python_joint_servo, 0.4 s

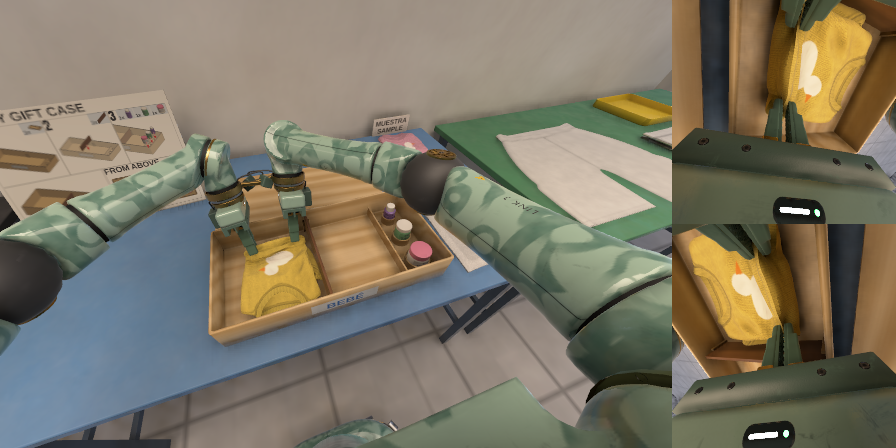R joints 88 6 -84 52 135 -117 -4, 548 -40 53, -33 10 -94, 94 1 -33, 3. L joints 88 11 -83 59 -125 117 100, 541 59 54, -32 -11 -94, -95 0 33, 7. Torso joints 261. Base. Head -18 48. Camera 174 -24 494, 64 -21 -74, -31 -95 0
right.servo_j([1.543, 0.105, -1.463, 0.903, 2.350, -2.050, -0.075])
right.gripper.move(0.003)
left.servo_j([1.528, 0.195, -1.443, 1.033, -2.178, 2.046, 1.740])
left.gripper.move(0.007)
torso.move(0.261)
base.move(0.000, 0.000, 0.000)
head.move(-0.313, 0.837)

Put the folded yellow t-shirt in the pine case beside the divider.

right.servo_j([1.517, 0.124, -1.459, 0.944, 2.281, -1.992, -0.093])
right.gripper.move(0.000)
left.servo_j([1.499, 0.210, -1.433, 1.072, -2.200, 1.996, 1.780])
